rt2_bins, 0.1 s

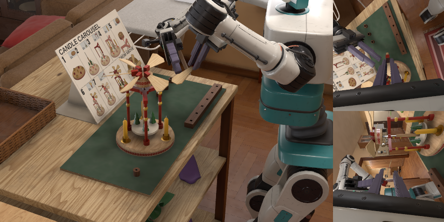R 431 -45 218, -36 93 -4, -18 -11 -98, 32. L 366 -13 248, 35 -19 -92, -81 44 -40, 11. Base. Camera 119 1633 1109, 17 -83 -53, -98 -20 0

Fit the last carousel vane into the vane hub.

0 128 128 128 128 128 128 192 130 134 130 123 140 149 240 128 128 128
